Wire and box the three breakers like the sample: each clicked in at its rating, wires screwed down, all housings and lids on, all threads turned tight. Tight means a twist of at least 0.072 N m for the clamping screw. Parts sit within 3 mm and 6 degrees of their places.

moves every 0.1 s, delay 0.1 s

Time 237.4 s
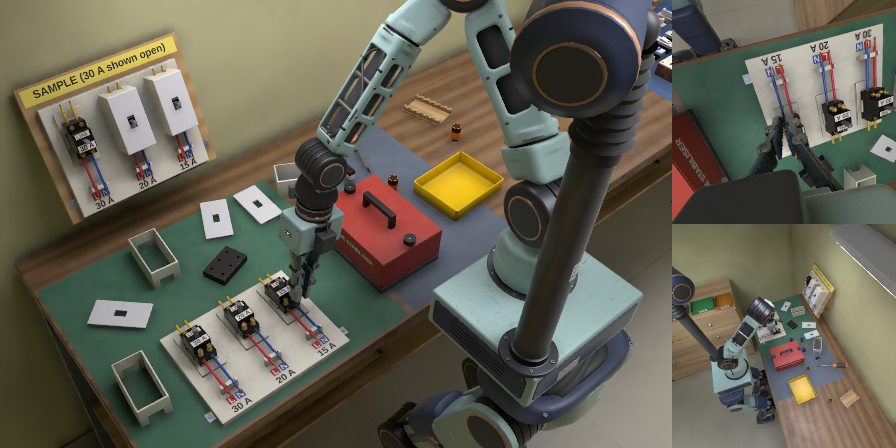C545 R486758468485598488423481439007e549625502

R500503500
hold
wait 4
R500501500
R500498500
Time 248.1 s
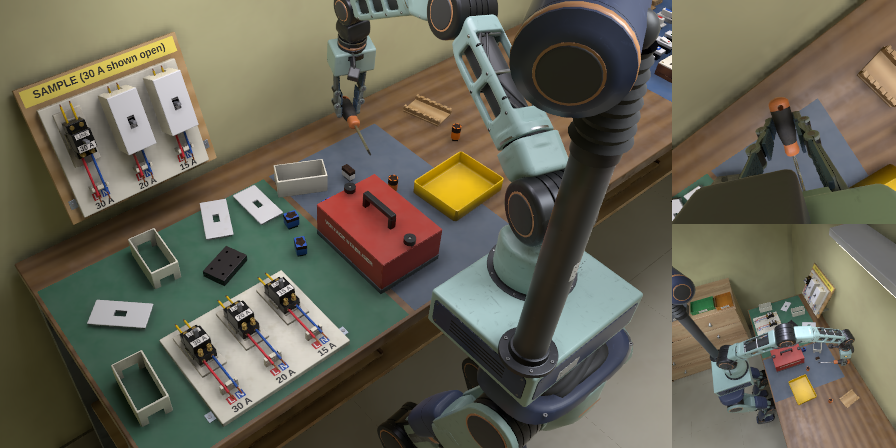C545 R510751606496599512595500530032e556647527

R483460472
R476467462
R469474453501498500500
R464481449502496501500
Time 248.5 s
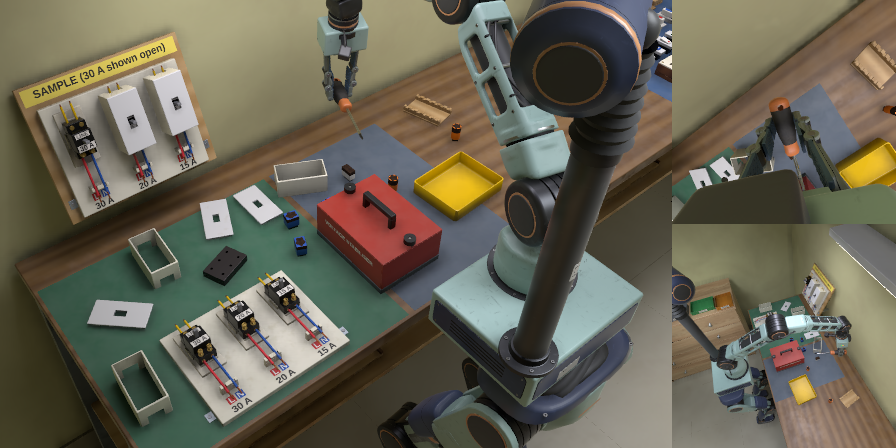C545 R502735592496599512595500530032e554634516

R460486447503493501500
R459489449504490502500
R457491448505488503500
R458491449505488503500
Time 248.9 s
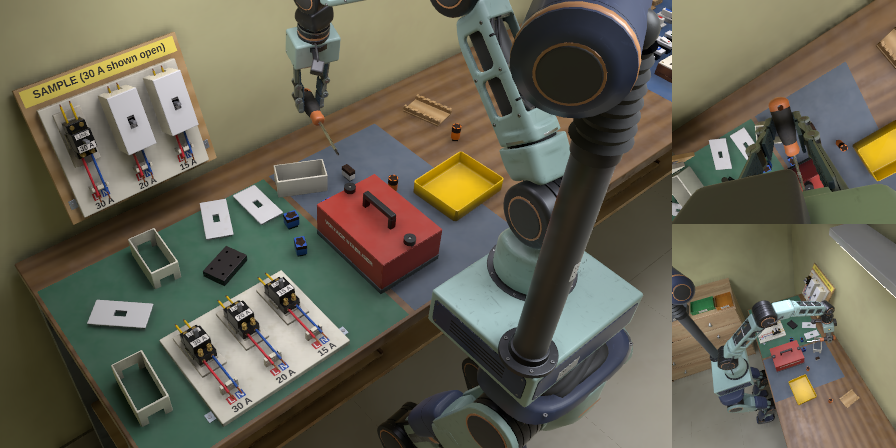C545 R484729570492598518591500542032e550624502

R458492448505488503500e494488476
R459494447505488503500
R460499447504490503500
R461506448502493502500
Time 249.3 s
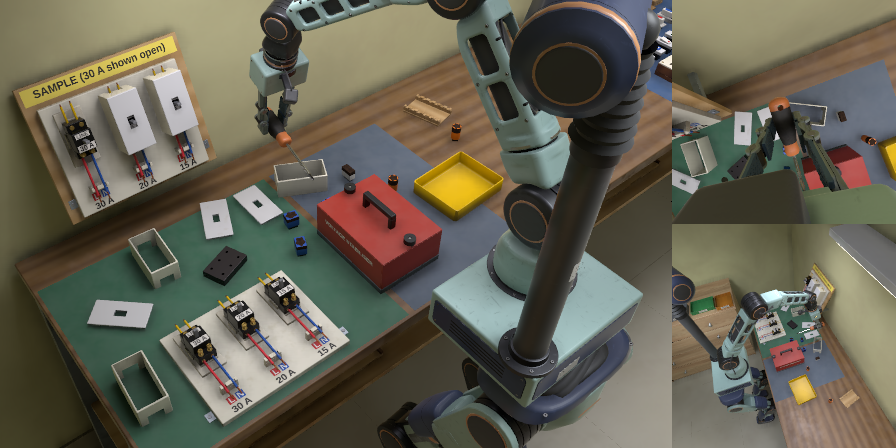C545 R466726547484596524582500557032e546620491

R464515451501496501500
R467522456500498501500
R474527466500499501500
R475534467
